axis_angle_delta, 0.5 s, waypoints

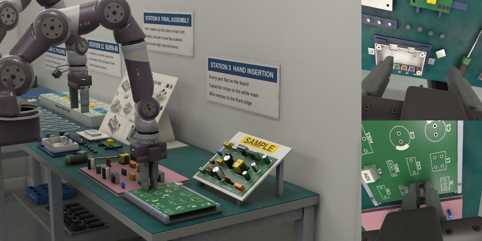R 392 -302 27, 0 0 -100, -100 0 0, 16. L 418 290 155, 0 0 -100, 0 -100 0, 94. Base. Camera -356 -1762 555, 49 84 -21, 86 -51 -1

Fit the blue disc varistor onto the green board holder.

right position: -1.4 2.4 2.3; rotation: -0.50 -0.87 -0.06 0.1
left position: 0.0 0.0 0.0
base: 0.0 0.0 0.0
